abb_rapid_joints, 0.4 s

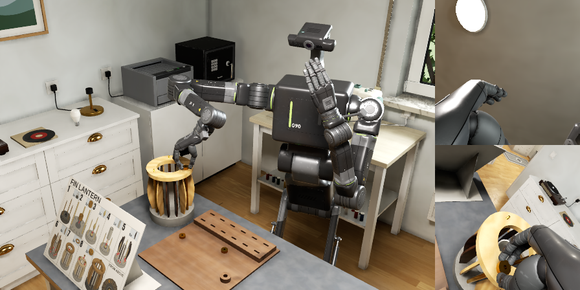R joints 109 70 -109 126 65 -108 125, 368 -388 1080, 0 0 -100, 28 -96 0, 16, tips 14 31 124, 24 61 125, 6 63 126, -10 43 56, -22 42 51. L joints 29 -2 -18 136 -60 25 -168, 221 38 1453, -58 -62 53, -65 -4 -76, 96, tips 15 12 123, 21 -106 124, 4 -106 125, -13 -107 122, -28 -104 102. Torso joints 381. Base. Camera 1669 295 1885, -83 -35 -44, -39 92 0
T_ROB_R: MoveAbsJ [108.8,70.1,-108.7,126.4,64.6,-108.5,125.0], vmax, fine, tool0;
T_ROB_R: g_MoveTo 16.0;
T_ROB_R: Set_thumb [13.8,30.5,124.4];
T_ROB_R: Set_index [24.2,60.6,125.3];
T_ROB_R: Set_middle [6.3,62.5,125.8];
T_ROB_R: Set_ring [-9.9,42.6,56.1];
T_ROB_R: Set_little [-21.8,41.7,51.1];
T_ROB_L: MoveAbsJ [28.6,-1.8,-17.8,135.8,-60.2,24.7,-167.8], vmax, fine, tool0;
T_ROB_L: g_MoveTo 96.0;
T_ROB_L: Set_thumb [15.1,12.0,123.1];
T_ROB_L: Set_index [21.1,-105.7,124.2];
T_ROB_L: Set_middle [4.0,-106.2,125.3];
T_ROB_L: Set_ring [-12.5,-106.9,121.5];
T_ROB_L: Set_little [-28.1,-104.4,102.2];
Set_torso [381.0];
Set_base [0.0,0.0,0.0];

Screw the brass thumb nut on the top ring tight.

T_ROB_R: MoveAbsJ [108.9,70.1,-108.6,126.3,64.7,-108.5,125.0], vmax, fine, tool0;
T_ROB_R: g_MoveTo 25.7;
T_ROB_R: Set_thumb [14.0,24.2,124.6];
T_ROB_R: Set_index [24.6,67.4,125.4];
T_ROB_R: Set_middle [6.3,69.6,125.6];
T_ROB_R: Set_ring [-9.9,41.7,57.7];
T_ROB_R: Set_little [-21.6,41.1,52.5];
Set_base [0.0,0.1,0.0];
